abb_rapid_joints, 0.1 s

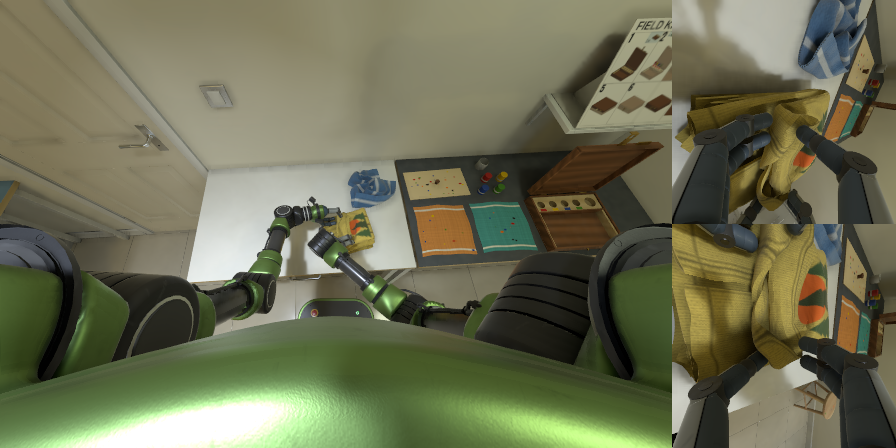R joints -47 -2 87 -7 -79 113, 398 -40 868, 39 -59 -71, 23 -68 69, 32, tips 0 -25 145, 12 24 146, -12 25 147. L joints -4 7 59 92 -70 69, 516 -1 867, 16 -67 -72, 22 -69 69, 26, tips 0 22 145, 12 -21 146, -12 -22 146. Torso joints 778. Base. Head 0 66. Camera 92 1 1760, 41 0 -91, 0 -100 0
T_ROB_R: MoveAbsJ [-47.1,-2.3,87.2,-7.1,-79.4,112.7], vmax, fine, tool0;
T_ROB_R: g_MoveTo 32.1;
T_ROB_R: Set_thumb [0.0,-24.8,145.2];
T_ROB_R: Set_index [11.5,24.1,146.4];
T_ROB_R: Set_middle [-11.5,24.7,146.8];
T_ROB_L: MoveAbsJ [-3.6,7.2,59.2,91.7,-69.7,69.3], vmax, fine, tool0;
T_ROB_L: g_MoveTo 26.2;
T_ROB_L: Set_thumb [0.0,22.1,144.9];
T_ROB_L: Set_index [11.5,-20.7,146.1];
T_ROB_L: Set_middle [-11.5,-21.8,146.1];
Set_torso [777.6];
Set_base [0.0,0.0,0.0];
Set_head [-0.1,66.0];

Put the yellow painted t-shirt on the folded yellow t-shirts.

T_ROB_R: MoveAbsJ [-47.4,-2.3,87.3,-7.1,-79.5,113.0], vmax, fine, tool0;
T_ROB_R: g_MoveTo 21.0;
T_ROB_R: Set_thumb [0.0,-18.4,143.3];
T_ROB_R: Set_index [11.5,19.4,145.5];
T_ROB_R: Set_middle [-11.5,19.6,145.6];
T_ROB_L: MoveAbsJ [-3.6,7.2,59.3,91.7,-69.8,69.4], vmax, fine, tool0;
T_ROB_L: g_MoveTo 22.2;
T_ROB_L: Set_thumb [0.0,20.3,144.3];
T_ROB_L: Set_index [11.5,-17.9,145.6];
T_ROB_L: Set_middle [-11.5,-19.2,145.7];
Set_base [-0.1,-0.2,0.0];
